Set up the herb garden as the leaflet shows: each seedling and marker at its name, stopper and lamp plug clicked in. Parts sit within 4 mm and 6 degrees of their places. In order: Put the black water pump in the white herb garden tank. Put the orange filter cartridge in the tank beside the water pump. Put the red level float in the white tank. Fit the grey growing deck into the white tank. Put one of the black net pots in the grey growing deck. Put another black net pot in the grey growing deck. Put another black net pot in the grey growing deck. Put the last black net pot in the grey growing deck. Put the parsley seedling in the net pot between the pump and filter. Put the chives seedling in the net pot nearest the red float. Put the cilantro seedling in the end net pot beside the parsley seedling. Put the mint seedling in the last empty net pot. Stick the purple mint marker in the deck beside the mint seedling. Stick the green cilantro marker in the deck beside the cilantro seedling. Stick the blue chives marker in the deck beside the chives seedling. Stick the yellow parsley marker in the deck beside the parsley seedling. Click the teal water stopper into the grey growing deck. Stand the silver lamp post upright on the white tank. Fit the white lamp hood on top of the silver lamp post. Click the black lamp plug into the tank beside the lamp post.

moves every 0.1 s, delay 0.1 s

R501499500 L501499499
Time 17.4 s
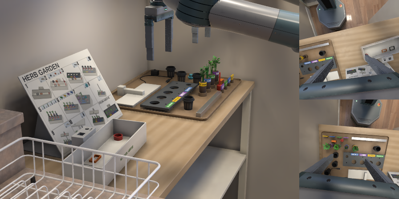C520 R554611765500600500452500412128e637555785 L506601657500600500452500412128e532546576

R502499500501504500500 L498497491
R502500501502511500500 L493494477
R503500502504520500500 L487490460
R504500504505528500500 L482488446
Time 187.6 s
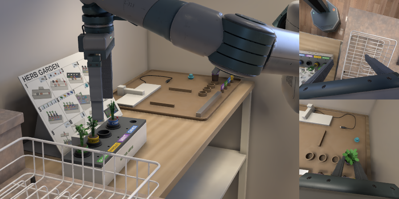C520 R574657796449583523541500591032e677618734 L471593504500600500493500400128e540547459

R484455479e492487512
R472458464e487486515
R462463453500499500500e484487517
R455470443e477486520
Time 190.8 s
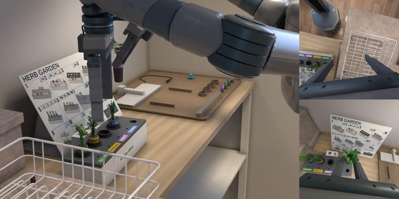C520 R470602626449584520535499594032e533524690 L471593504500600500493500400128e540547459

R480527447500499502500
R484535459
R488542469
R491548479499499501500
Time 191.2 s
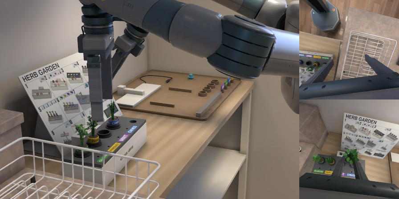C520 R463608608449583520535499594032e524530670 L471593504500600500493500400128e540547459

R495551486
R498548492e488531487
R500541497e491525490
R501526499
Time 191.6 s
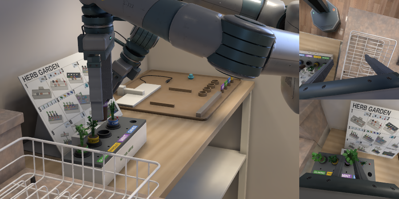C520 R459626600448583519534500594032e519541664 L471593504500600500493500400128e540547459

hold
R502503501
hold
hold
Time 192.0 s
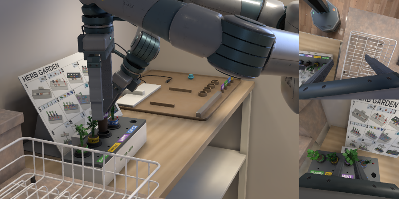C520 R459633600448583519534500594032e518544662 L471593504500600500493500400128e540547459

hold
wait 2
R501499503
hold
hold
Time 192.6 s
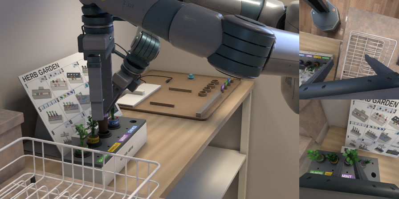C520 R459633600448583519534500594032e518544662 L471593504500600500493500400128e540547459

hold
hold
R502507501
R502516501
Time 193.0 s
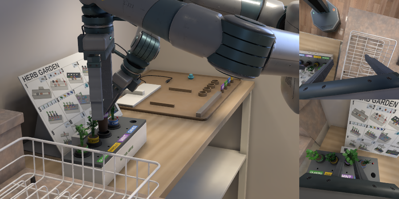C520 R459633600448583519534500594032e518544663 L471593504500600500493500400128e540547459

R502524501
R501526501
R501524501
R502521501
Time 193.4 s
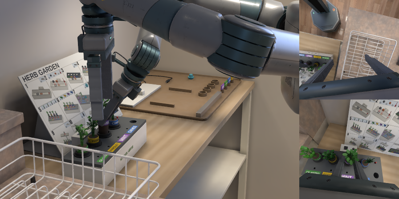C520 R459640600448583519534500594032e516549662 L471593504500600500493500400128e540547459

R502515501
R502512501
hold
R501503501
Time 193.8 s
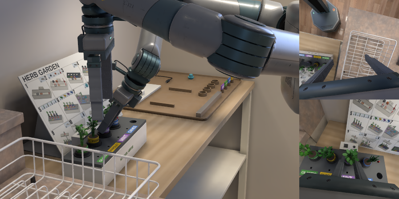C520 R460647600448583519534500594032e515553662 L471593504500600500493500400128e540547459

hold
R501500501
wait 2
R501500501500500500512
R501499501
hold
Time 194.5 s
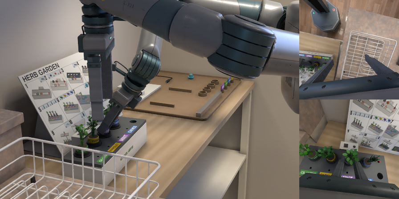C520 R460647600448583519534500594037e515554661 L471593504500600500493500400128e540547459

hold
hold
hold
R509487498
R516475496500500500475e504481498
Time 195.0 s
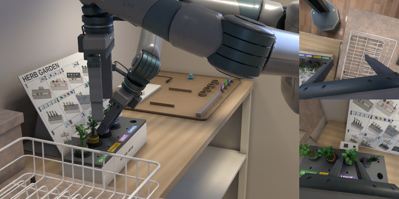C520 R460647600448583519534500594044e515554661 L471593504500600500493500400128e540547459

R522463493
R523457494
R521454501500498499500
R518455512501497498500
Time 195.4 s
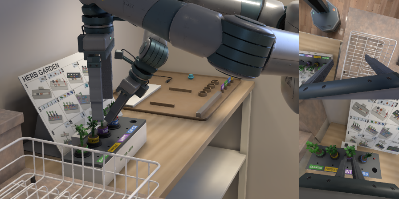C520 R466636598447583519534500594019e517546661 L471593504500600500493500400128e540547459

R518464530501493497500
R522477546502490496500e517479552
R526490558502487495500e520486565
R530497564503486494500e524490571
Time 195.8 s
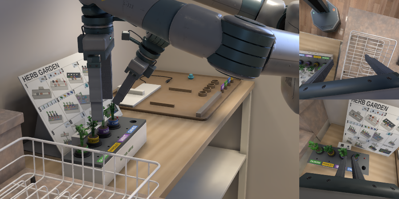C520 R472625608449584516526497597019e521537672 L471593504500600500493500400128e540547459

R531501566503485493500e527497573
R531503567503485493500e531501573
R531504566503485493500e536504573
R531505566503486493500e540506571
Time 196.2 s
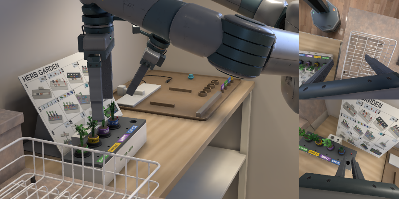C520 R482625629452587510509493599019e530534696 L471593504500600500493500400128e540547459

R532505566503486493500e545508569
R533504566503486493500e550510567
R535505565503485493500e555512565
R536504564503485493500e559515562
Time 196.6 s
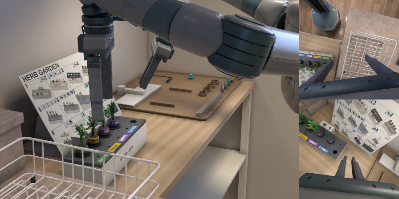C520 R490627648457590506493490599019e545536720 L471593504500600500493500400128e540547459

R537505563503485493500e562516557
R538504563503485494500e566523554
R540505562503485493500e568535552
R540504562503485493500
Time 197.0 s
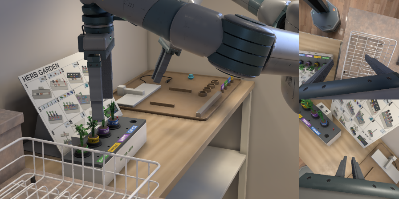C520 R504628672464593501473488596019e566541740 L471593504500600500493500400128e540547459

R542505561503485493500
R543505561503485493500
R544504560503485493500
R544504559503485493500
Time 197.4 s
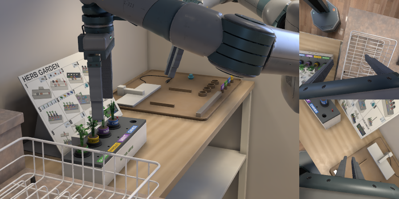C520 R517630692471596498456489589019e591555755 L471593504500600500493500400128e540547459

R545504558504485493500
R546504558504485493500
R548504558504485493500
R549504558504485493500
